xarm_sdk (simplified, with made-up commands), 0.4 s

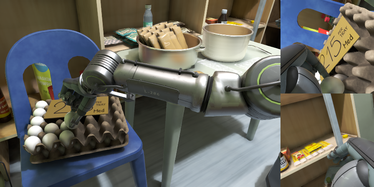R 598 -535 658, 75 33 -57, 52 -83 19, 114, tips 18 -13 147, 25 124 148, 5 125 149, -15 125 145, -33 123 122. L 754 788 575, 25 47 -85, -88 47 0, 22, tips 18 -27 148, 18 -83 149, 7 -52 81, -12 -48 72, -25 -47 65. Camera 257 972 965, 62 -58 -53, -68 -73 0
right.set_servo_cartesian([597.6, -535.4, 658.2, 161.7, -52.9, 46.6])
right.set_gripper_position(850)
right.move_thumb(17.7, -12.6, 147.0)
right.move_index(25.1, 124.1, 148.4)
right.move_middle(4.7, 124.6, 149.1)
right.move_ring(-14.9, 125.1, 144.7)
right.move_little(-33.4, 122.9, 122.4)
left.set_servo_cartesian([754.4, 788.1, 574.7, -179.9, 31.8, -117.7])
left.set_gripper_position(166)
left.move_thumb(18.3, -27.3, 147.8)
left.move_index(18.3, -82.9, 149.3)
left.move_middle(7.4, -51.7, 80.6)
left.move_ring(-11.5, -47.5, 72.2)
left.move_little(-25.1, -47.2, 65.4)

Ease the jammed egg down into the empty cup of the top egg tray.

right.set_servo_cartesian([597.4, -535.6, 658.2, 161.7, -52.9, 46.7])
left.set_servo_cartesian([729.3, 777.3, 559.4, -179.9, 31.7, -117.8])
left.set_gripper_position(54)
left.move_thumb(18.9, -34.0, 146.8)
left.move_index(19.1, -76.2, 148.1)
left.move_middle(7.4, -52.2, 77.8)
left.move_ring(-12.0, -49.1, 69.1)
left.move_little(-25.3, -48.4, 62.3)
